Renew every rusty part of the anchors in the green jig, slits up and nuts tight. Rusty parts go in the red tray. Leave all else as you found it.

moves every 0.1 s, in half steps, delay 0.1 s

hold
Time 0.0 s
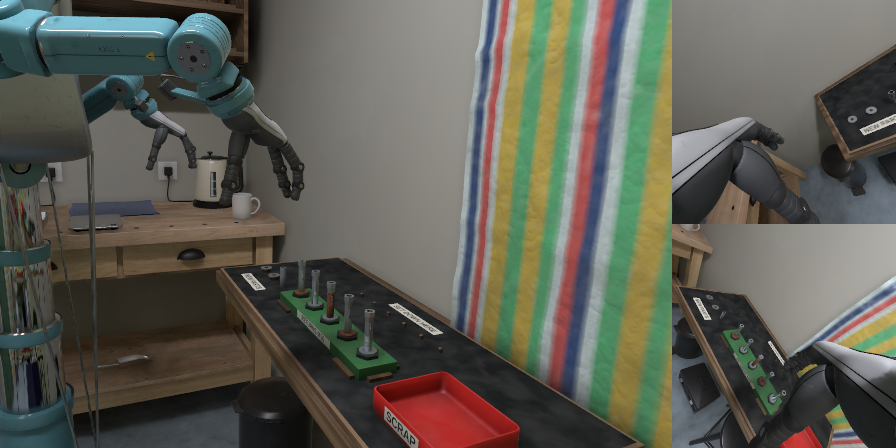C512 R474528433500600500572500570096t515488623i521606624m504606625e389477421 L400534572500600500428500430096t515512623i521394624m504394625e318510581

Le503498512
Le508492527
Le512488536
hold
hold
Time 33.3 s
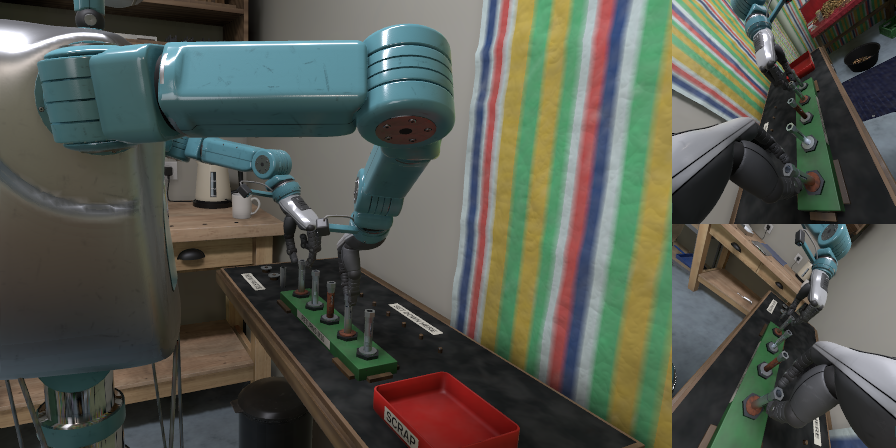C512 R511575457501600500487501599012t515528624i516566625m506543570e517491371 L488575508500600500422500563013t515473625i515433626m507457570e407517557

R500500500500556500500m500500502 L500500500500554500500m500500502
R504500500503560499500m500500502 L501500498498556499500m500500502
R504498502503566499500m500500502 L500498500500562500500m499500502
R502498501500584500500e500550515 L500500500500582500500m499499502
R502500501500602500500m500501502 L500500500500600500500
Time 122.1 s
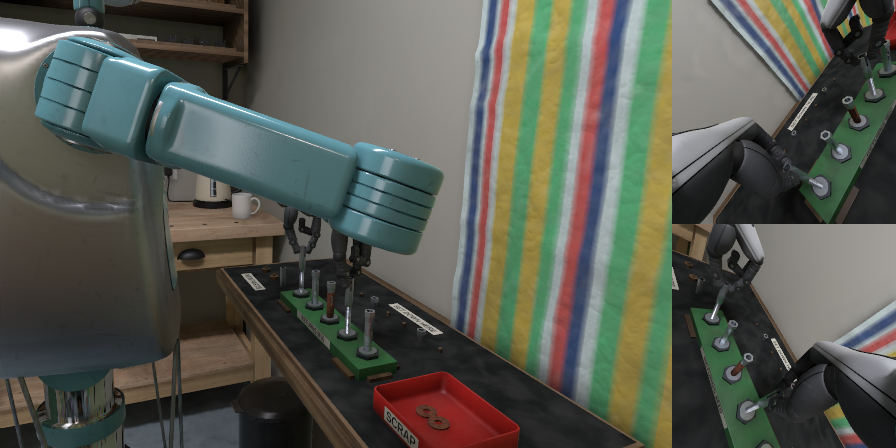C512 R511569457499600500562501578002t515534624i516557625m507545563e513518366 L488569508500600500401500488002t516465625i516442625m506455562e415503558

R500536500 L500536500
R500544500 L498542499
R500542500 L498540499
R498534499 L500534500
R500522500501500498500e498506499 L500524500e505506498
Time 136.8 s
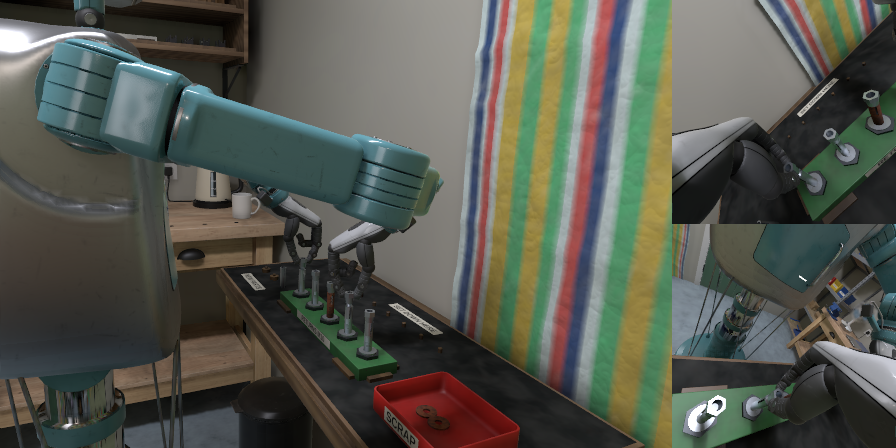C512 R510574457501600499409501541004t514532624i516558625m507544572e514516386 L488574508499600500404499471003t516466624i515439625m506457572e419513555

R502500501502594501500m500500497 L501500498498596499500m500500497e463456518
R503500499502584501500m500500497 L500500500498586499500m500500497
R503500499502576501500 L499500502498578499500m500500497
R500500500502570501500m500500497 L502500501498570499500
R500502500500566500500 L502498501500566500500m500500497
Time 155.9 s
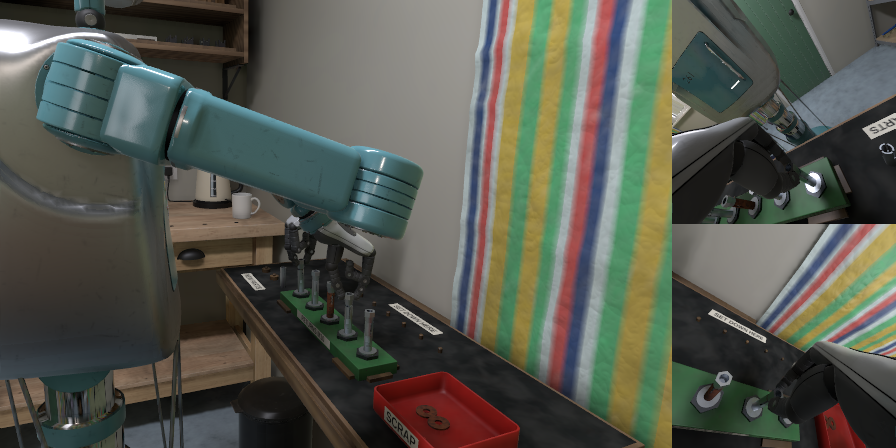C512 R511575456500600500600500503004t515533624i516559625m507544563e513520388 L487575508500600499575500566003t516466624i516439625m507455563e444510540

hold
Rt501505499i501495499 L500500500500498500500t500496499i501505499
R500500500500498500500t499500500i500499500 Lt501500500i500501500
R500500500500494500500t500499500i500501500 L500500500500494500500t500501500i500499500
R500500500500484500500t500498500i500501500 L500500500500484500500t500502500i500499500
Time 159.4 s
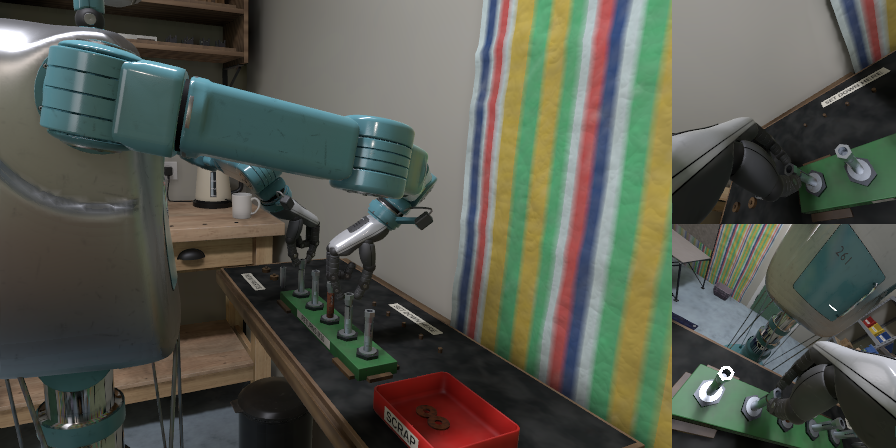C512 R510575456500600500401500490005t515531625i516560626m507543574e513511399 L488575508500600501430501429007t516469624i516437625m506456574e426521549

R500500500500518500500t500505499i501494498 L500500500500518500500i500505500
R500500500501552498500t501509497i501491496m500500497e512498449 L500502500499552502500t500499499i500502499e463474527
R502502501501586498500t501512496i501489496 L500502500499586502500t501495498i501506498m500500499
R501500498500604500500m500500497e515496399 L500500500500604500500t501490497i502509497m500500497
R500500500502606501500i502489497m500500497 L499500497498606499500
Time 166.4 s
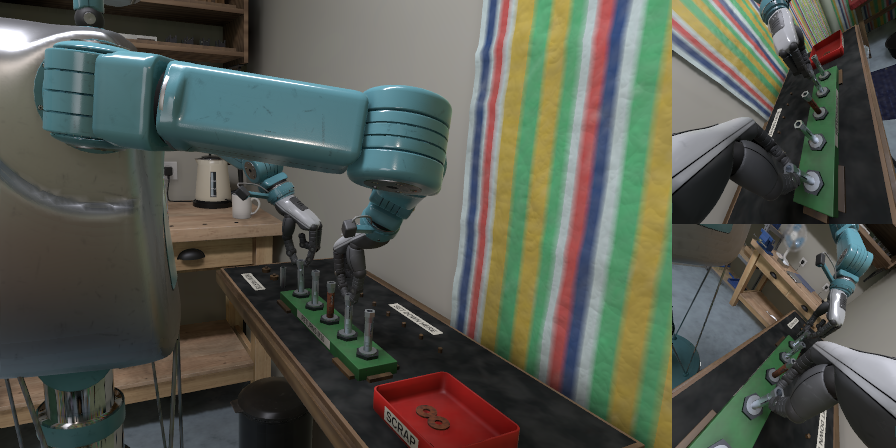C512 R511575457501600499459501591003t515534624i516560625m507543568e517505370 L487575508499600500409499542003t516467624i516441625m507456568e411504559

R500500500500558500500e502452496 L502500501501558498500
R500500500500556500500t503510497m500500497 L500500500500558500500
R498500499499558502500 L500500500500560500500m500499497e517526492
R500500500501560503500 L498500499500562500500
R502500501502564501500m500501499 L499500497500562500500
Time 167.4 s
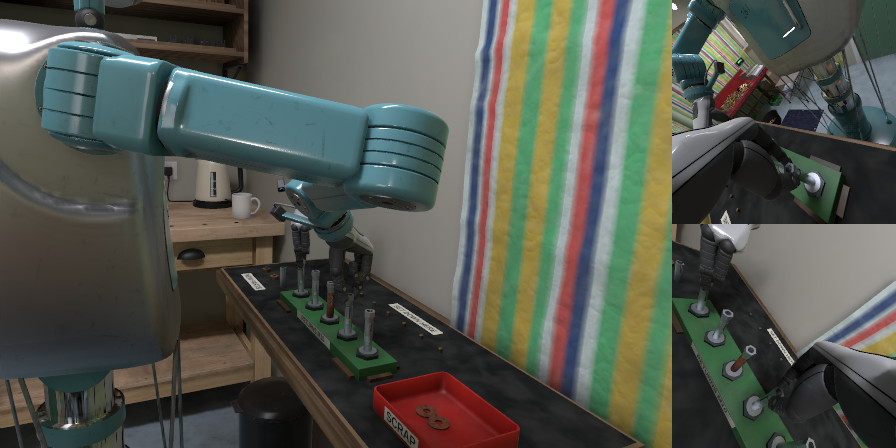C512 R511575456499600500584501554003t516534624i516560625m507544563e516512376 L487575508500600499530501595004t516467624i516441625m507455563e433510548

R500500500500606500500 L500500500502606501500
R498500499499576497500 L500500500502576501500e556486453
R498500499498534499500 L499500502503536499500
hold
hold
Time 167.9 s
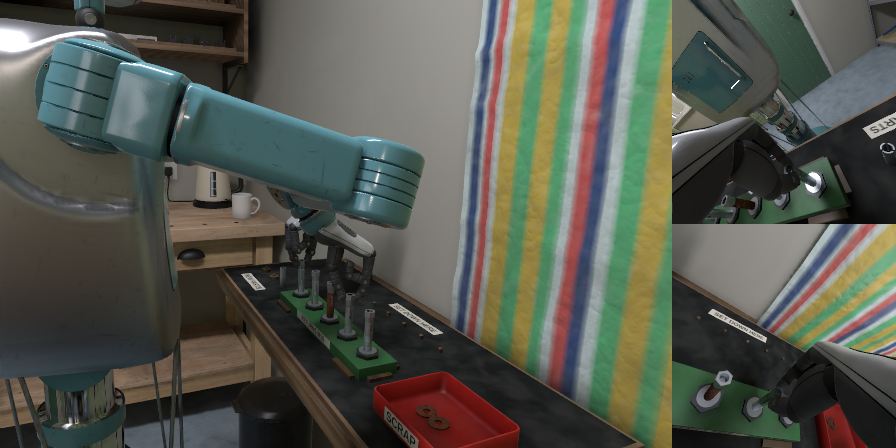C512 R511575456499600500600501502003t516534624i516560625m507544563e513517389 L487575508500600499575501566004t516467624i516441625m507455563e444509539

Rt502509498i500492498m500501499 L500500500502498501500
R500500500500498500500t501504499i500496499 L500500500502496501500t500496499i501504499
R500500500500494500500t500499500i501500500m500499500 L500500500500494500500t500501500i500499500
R500500500500484500500i501501500m500499501 L500500500500484500500
R500500500500448500500t500498500i500502500e511474461 L500500500500448500500t500502500i499498500
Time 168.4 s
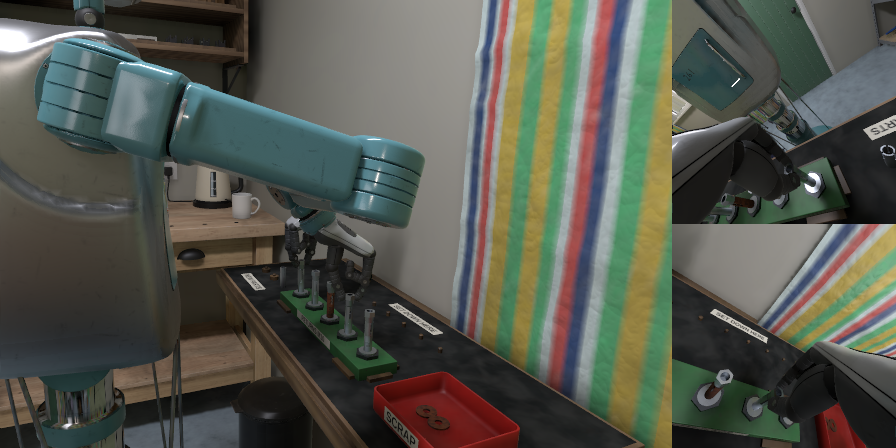C512 R511575456499600500600501506005t516533624i516561625m507544563e514517388 L487575508500600500573500569006t515468624i516439626m507455563e444509540

R500500500500412500500t500498500i500502500 L500500500500414500500t500502500
R500500500500394500500t500497500i500503500 L500500500500396500500t500504500i499496500e423494559
R500500500500390500500 L500500500500392500500i500497500
R500500500500388500500i500501500e502450433 L502498501500392500500i500497500m500500501
R498500499499392502500 L502500501498396499500t501500500i500498500m500500502
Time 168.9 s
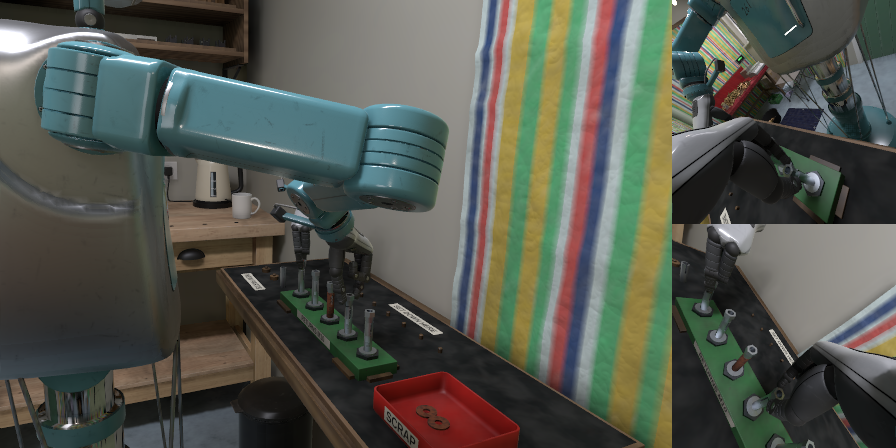C512 R511576456500600499563501578010t516530624i516565625m507544563e516509372 L487575508499600501499499600012t515472624i515436626m507455563e429508551

R500498500502414501500t500499500m500499504e502436490 L500500500499416497500t500499500m500501507
R502498501502438501500t500498500i499501500m500500506 L500500500499438497500t500500501m500501505e464476517
R502498501500448500500m500500506 L502498501500450500500m500502505
R500500500499452502500m500500506 L499500502500452500500m500501504
R502498501500452500500m499500505e501486513 L499500502500450500500
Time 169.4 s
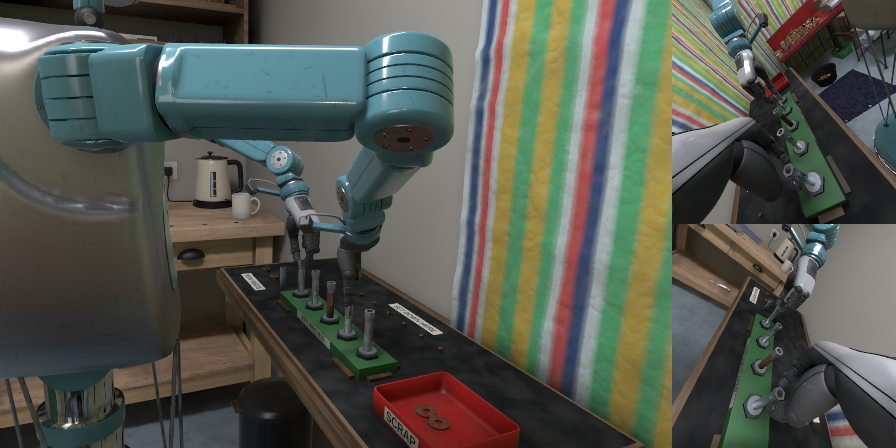C512 R510575456500600499496501600012t515528624i516566625m507544570e517491370 L488575508500600501435500576012t515473625i515434626m507458570e415502558

R501498503500450500500m500499503e501536494 L498500499498450499500
R499500502500448500500m500500502e500566489 L499500497498450499500t500500499m500499502e482506505
R498502499500446500500e498568495 L500500500500448500500
R498500499500440500500e496566509 L501500503500442500500
R498500499500428500500 L502500501500430500500m499499501
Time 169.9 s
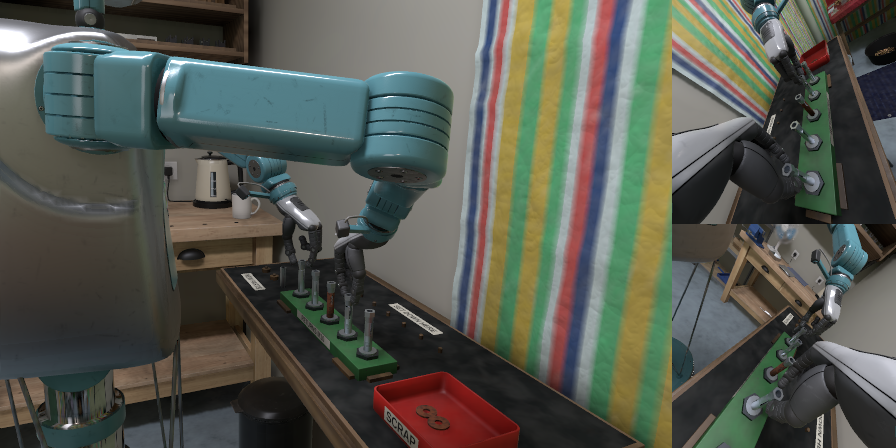C512 R511575457501600499455501589012t516528624i516566625m507543574e517502370 L488575508500600500409500543012t515472624i515434626m507457573e411502559

R498502499500416500500 L502500501500418500500
R500500500500404500500 L504498502500406500500
R500500500498396499500 L502500501501396498500
R498500499498392499500e486498608 L500500500501392498500e574540463
R498500499498392499500 L500500500501394498500
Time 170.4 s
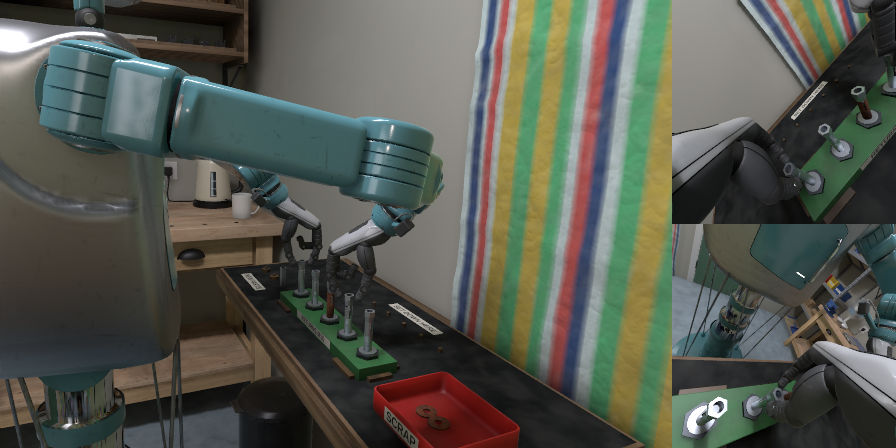C512 R510575457500600500404500526012t516528624i516566625m507543574e515511386 L488575508500600500407500462012t515473624i515434626m506456574e417512556

R501498498498426499500 L500500500502428501500
R501500498499468497500 L500500500502470501500
hold
hold
R502500501500504500500t500501500i500499500 L500502500499498502500t500499500i500503499
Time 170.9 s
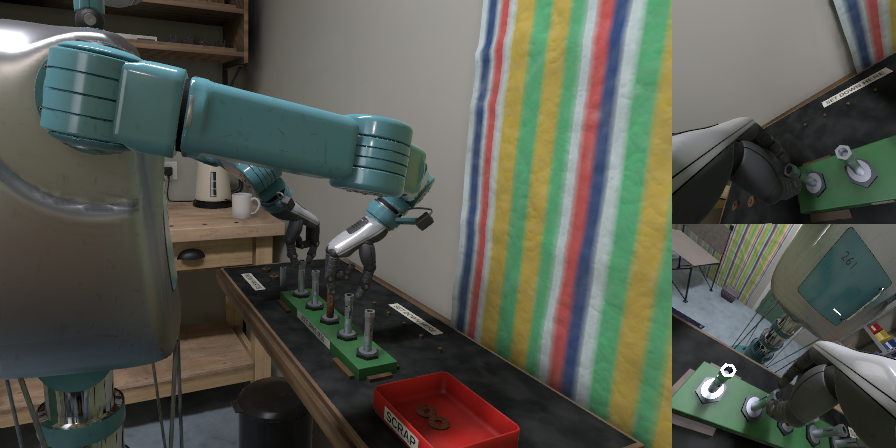C512 R510575456500600500402500483012t516528624i516566625m507543574e512511400 L488575508501600500431501427012t515473624i515434626m506456574e428518549

R502500501500508500500t500505500i500495500 Lt500496501i501506500
R500500500500508500500 L500500500500500500500t500496500
R500500500500506500500i500495500 L500500500500504500500t500496500i500505500
R500500500500508500500t499504500i500495500 L500500500500508500500t500495500i500506500
R500500500500518500500t499499500i500495500 L500500500500518500500i500504500
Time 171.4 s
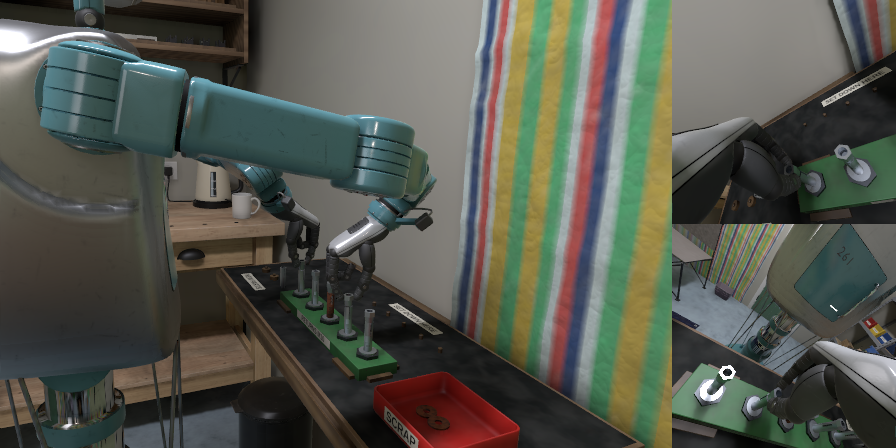C512 R510575456500600500401500489005t515532624i515561626m507543574e513511399 L488575508500600500430500429005t516469625i516440626m506456574e427518550

R500502500500552500500t500503499i500497499e513498453 L500500500500552500500t500498499i501504499e462476527
R502502501500588500500t501507498i501494498m500500498 L500502500500588500500t500494498i501507497m500500498
R502500501500606500500t502512496i501492496m500500497 L498502499500604500500t500490496i502511495m500500497
R500500500500608500500t502511497m500500497e511490399 L499500497500606500500i501510496e438456531
R500500500502598501500t502512497i502490497m500500497 L499500497500600500500t500489497i502511497m500500497
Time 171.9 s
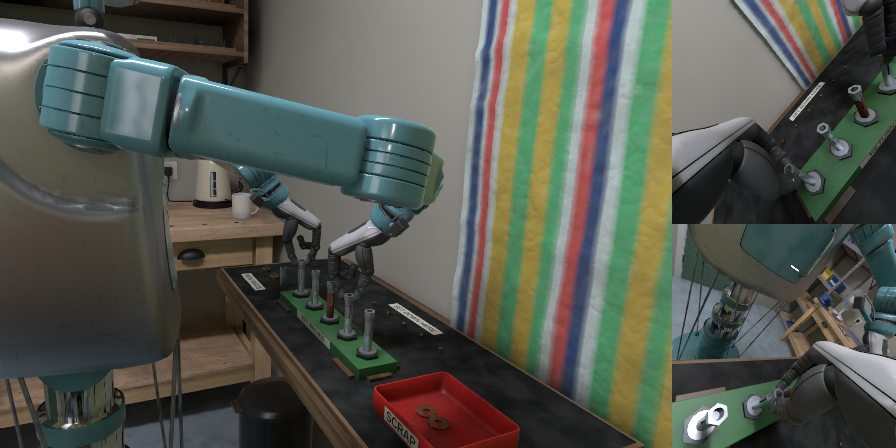C512 R510575457501600499414501551003t515533624i516559625m507543572e516511384 L488576508500600501401500484004t516468624i516442625m506456572e416512556

R502500501502590501500t502511497m500500497e503472431 L500500500498590499500m500500497e482448511
R502500501502580501500m500500497e502458452 L500500500497580501500m500500497
R501500498502568501500t502510497m500500497 L501500503498568499500
R501500498500560500500 L501500503500560500500m500500497
R500500500500558500500m500500497e502456496 L500500500500556500500e515500496
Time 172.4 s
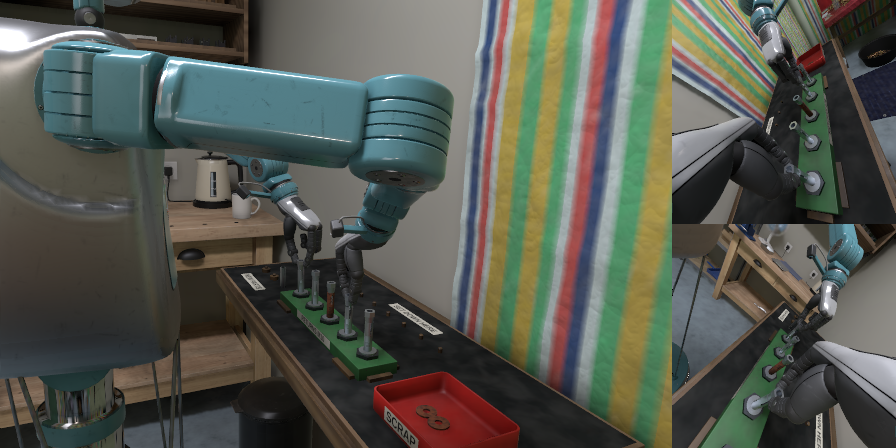C512 R511575456500600499471501596003t515533624i516560626m507544568e517502368 L488575508500600500417500555004t515468624i516442626m506456568e413500559

R500500500500558500500 L500500500500558500500e511526496
R498500499502560501500m500500497 L500500500500562500500m500500497e510548493
R500500500502562501500 L499500497500562500500
R502500501500568500500 L499500497500566500500
R502500501500584500500t502510497m500501499 L498500499500584500500m500499498
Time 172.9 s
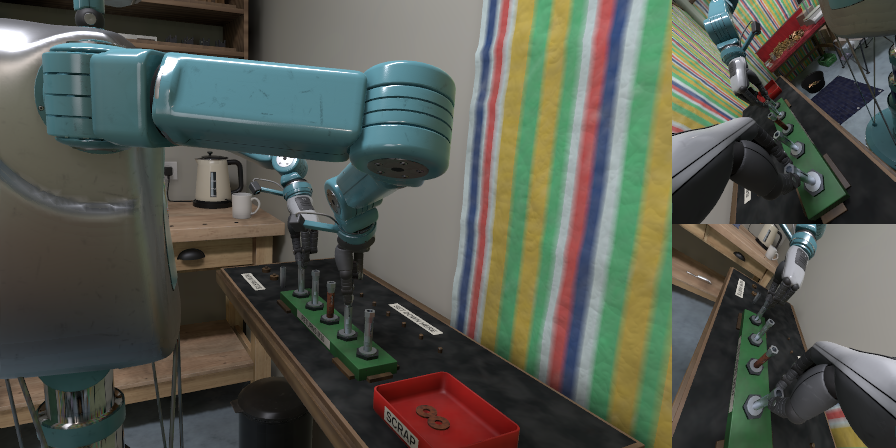C512 R510575456500600499532501595003t515533624i516559626m507544564e516503366 L488575508500600500463500593004t515468624i516442626m506455564e418507556

R504500502500600500500e499550537 L500500500500600500500
R504500502503608499500 L500500500500608500500
R500500500501610498500e496542582 L500500500500608500500
R500500500500610500500 L498500499502608501500
R500500500500598500500 L500500500502598501500e570488442
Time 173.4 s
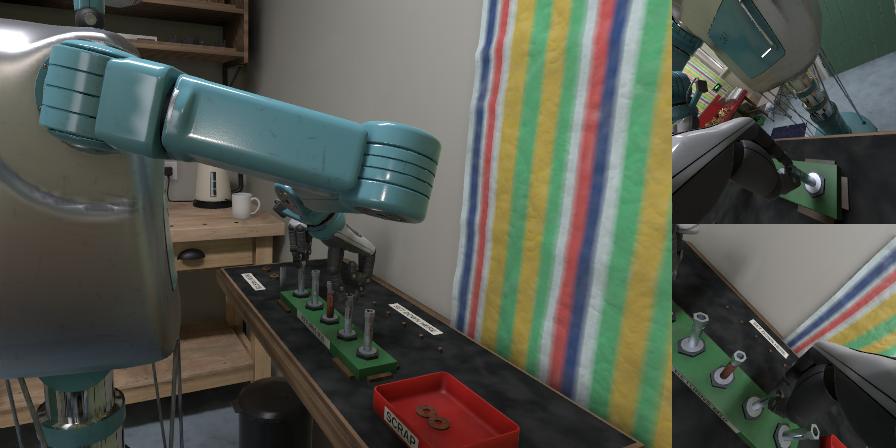C512 R511575456499600500592501538004t515533624i516559626m507545563e516513377 L487575508500600499546501589005t515468624i516442626m506454563e435510547

R498500499498560499500 L499500502502560501500
R498500499498522499500 L499500502503522499500
L499500502
hold
Rt502507498i501493498 Lt501492498i501508497
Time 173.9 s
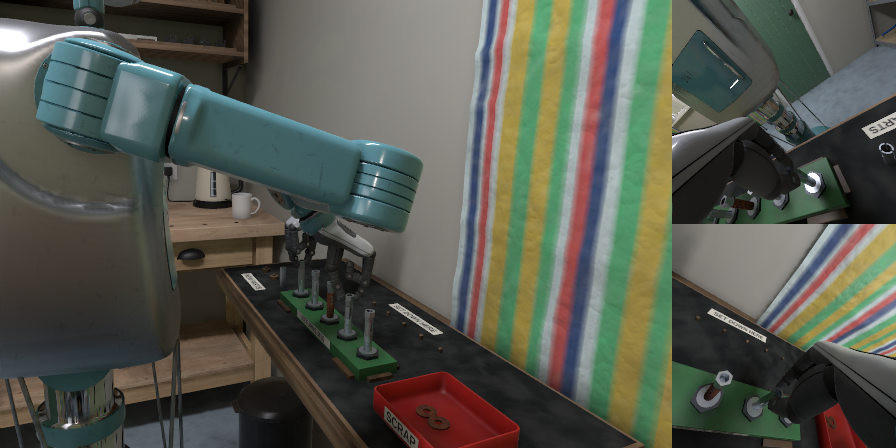C512 R511575456500600500600500502004t515533624i516559626m507545563e513518388 L487575508500600500575500566005t515468624i516442626m506454563e444509539

Rt500502499i500498499 Lt500498499i500502499
R500500500500496500500t500499500i500501500 L500500500500498500500t500501500i500499500
R500500500500492500500t500499500i500501500 L500500500500494500500t500501500i500499500
R500500500500480500500t500498500i500502500 L500500500500480500500t500502500i500498500
R500500500500446500500t500498500i500502500e512476455 L500500500500446500500t500502500i500498500
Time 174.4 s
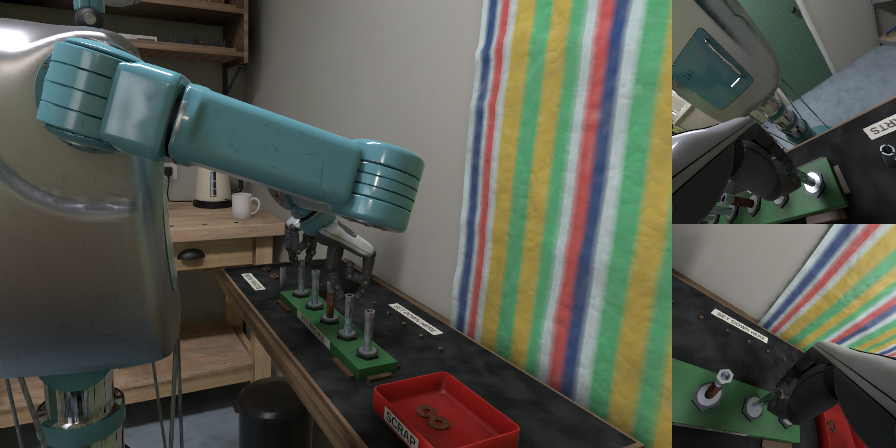C512 R511576456499600500600501510007t515531624i516561626m507545563e514518387 L487575508500600500570500571008t515470624i516440626m506454563e443509540

R500500500500410500500t500496500i500504500 L500500500500412500500t500505500i499493500m500500502e442496551
R500500500500392500500 L500500500500396500500t500503500i499494500m500501503
R500500500500390500500t500498500i499503500m500500501e506456419 L500500500500394500500t500501500i499496500m500502507
R498500499500390500500m500499505 L500500500500396500500m500501504
R499500502499396502500m500500506e503442464 L501500503498402499500m500501506e425482539
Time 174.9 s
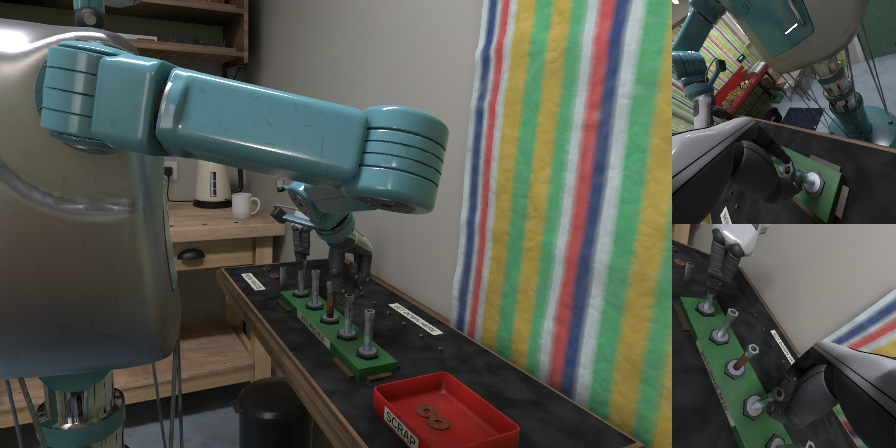C512 R510576456500600499553501585012t515528624i516566626m507544565e516507368 L488576508499600501489499599013t515473624i515433626m506456568e424508554

R499498502502416501500m500500504e503436493 L500498500499420497500m500500505
R502496501502436501500m500498504 L500498500498440499500m500500505
R502498501499446502500m499498504 L500500500498448499500m500500502e478478510
R502500501500450500500m499500505 L500502500500450500500m500500502
R504500502500450500500e501502507 L500500500500450500500
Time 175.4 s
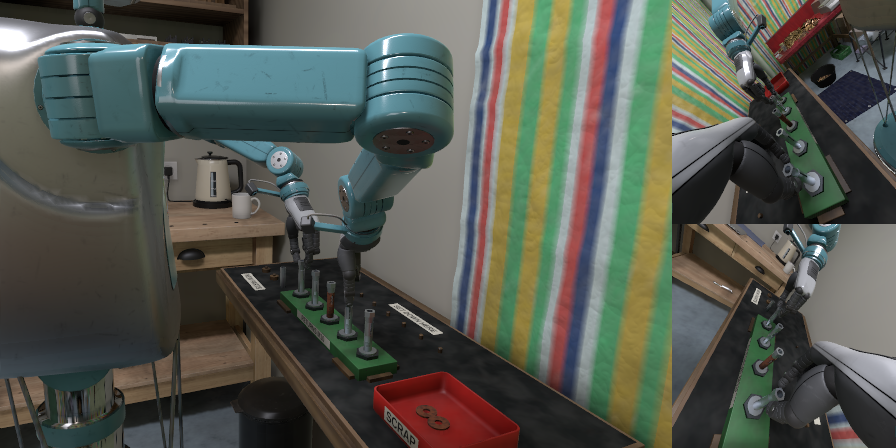C512 R510576457500600499498501600012t515527624i515566626m506542571e517494369 L488576508500600500439500579013t515473624i515433626m506457573e415503558

R500500500500446500500m500501502e501546494 L498500499500450500500
R498500499500444500500e499568493 L500500500500448500500e480512504
R498500499500442500500e497570503 L500498500500446500500e477538503
R498500499500430500500e496564524 L500500500499434502500e477562498
R498500499500414500500 L501502503500416500500
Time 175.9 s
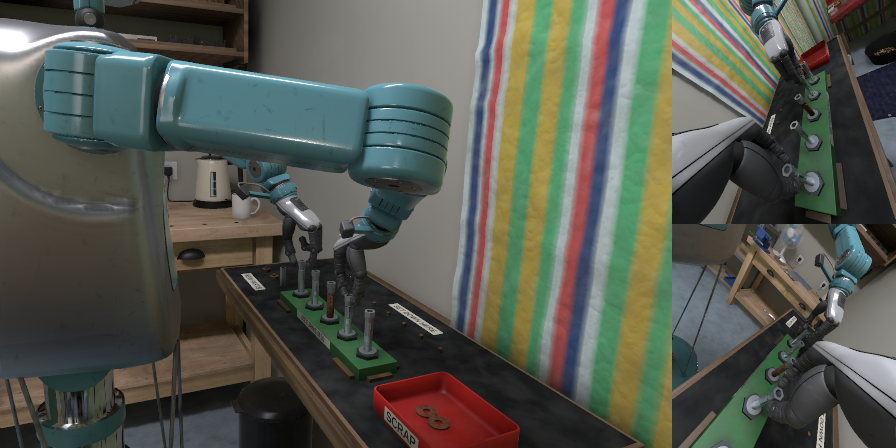C512 R511576457500600499450501586012t515527624i515566626m506543574e517504370 L487575508500600500409500542013t515473624i515433626m506457574e411504559

R498500499500400500500 L503500503501402498500
R498500499500392500500 L504498502501396498500
R498500499498390499500e488502609 L504498502501394498500
R500500500498390499500 L502500501501394498500
R500500500499412497500 L500500500503416499500e569528459
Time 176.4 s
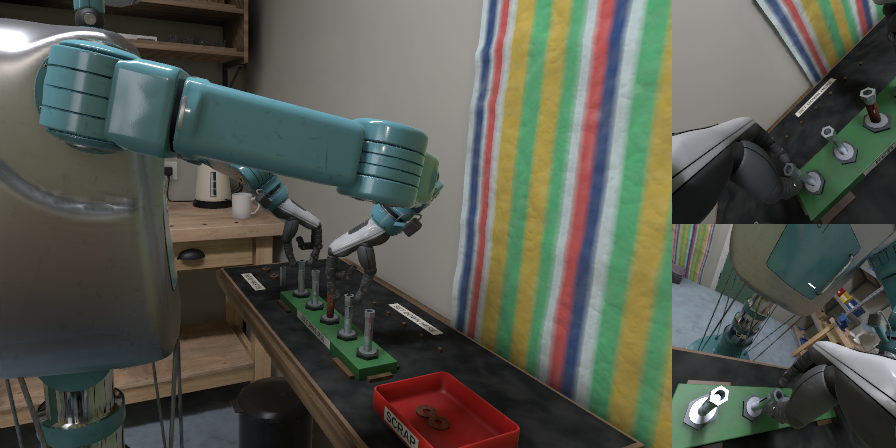C512 R510575457499600501400499501012t515527624i515566626m506543574e513512396 L488575508501600499416500446013t515473624i515433626m506457574e420521552

R500500500499456497500 L498500499502458501500
hold
hold
hold
R502500501498502499500t500504500i500494500 Lt500495500i500507500
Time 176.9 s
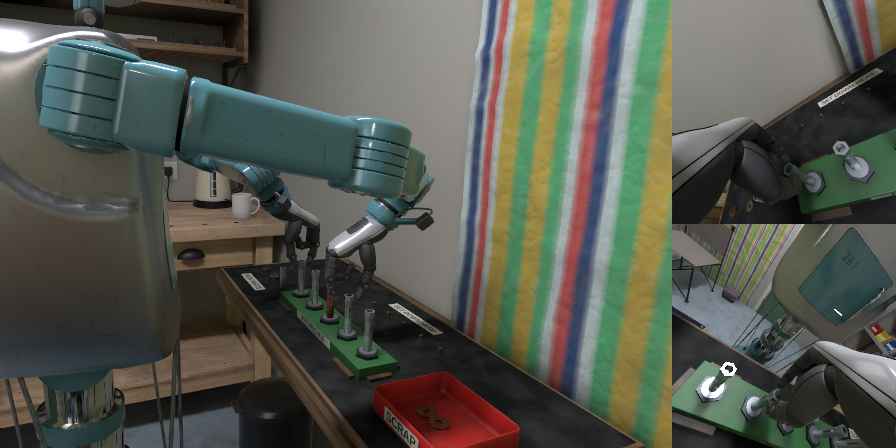C512 R510575457500600500402500482012t515527624i515566626m506543574e512511401 L488575508500600500427500431013t515473624i515433626m506457574e425522549

R500500500500506500500 L500500500500498500500
Rt500504500i500493499 Lt500495500i501508499
R501502498t500504500i501493499 Lt500495500i501508499
R501502498500502500500t500501500i501494500 L500500500500502500500t500499499i500503499
R500500500500506500500t500502499i500497499 L500500500500506500500t500495498i501506498m500500499
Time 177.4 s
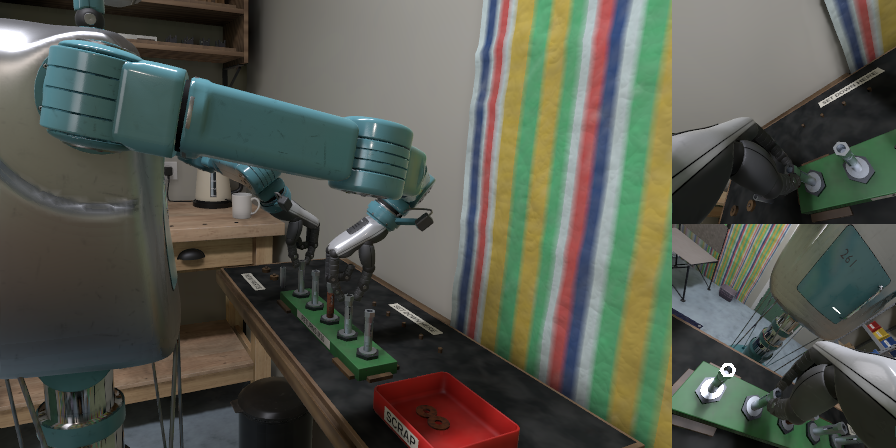C512 R510575456500600500401500485005t515531625i516559626m506543574e512511400 L488575508500600500428500431005t515468625i516441626m506457574e425522549

R500500500500510500500t501507498i501494498m500500498 L500500500500510500500t501491497i502509497m500500497
R500500500500518500500t501511497i501492496m500500497 L500500500500518500500t501489497i502510497
R500500500500552500500e513498453 L501500498500552500500m500500497
R502502501500590500500t501511497i501491497m500500497 L501500498500588500500i501510497m500500497
R502500501500610500500t502511497m500500497e517496396 L500502500500608500500m500500497
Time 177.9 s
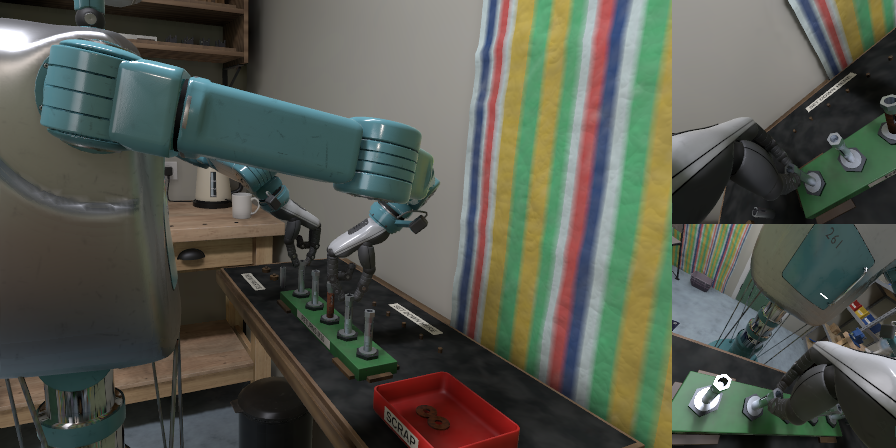C512 R510576457501600500401501513004t515532624i516558625m506544571e514511395 L488575508500600500411500454004t516468624i516441626m506456571e421520552

R500500500502612501500m500500497 L498502499499610502500m500500497
R500500500502600501500 L498500499497598501500e469448521
R503500499502586501500m500500497e502472433 L500500500498586499500m500500497
R502500501502578501500e504446458 L500500500498576499500
R500500500502566501500e505430480 L502500501498564499500
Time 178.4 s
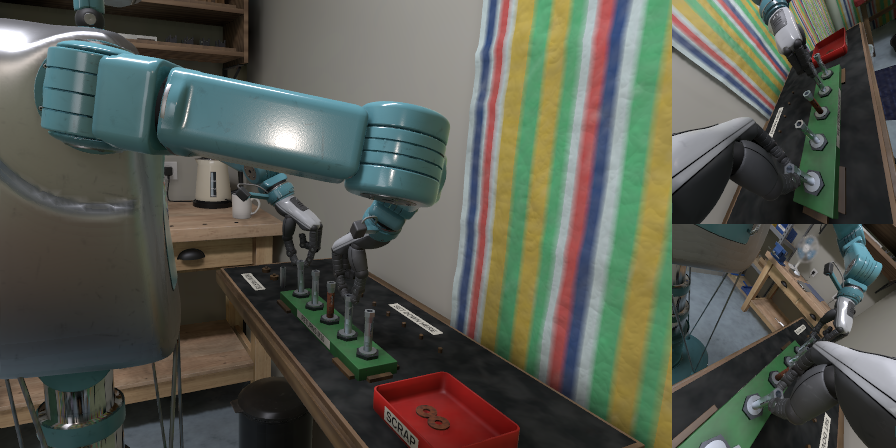C512 R511576457501600499449501586004t515532624i516558625m506544567e516508372 L488575508500600500408500540004t516468624i516442626m506456567e410507559

R500500500502556501500m500500497 L502502501500554500500m500500497
R503500499500552500500e501444503 L499502502500552500500
R501500498499552502500 L498500499500552500500
R498502499499554502500m500501498 L499500497500554500500m500499498e518530490
R497502501500560500500 L501500498500560500500
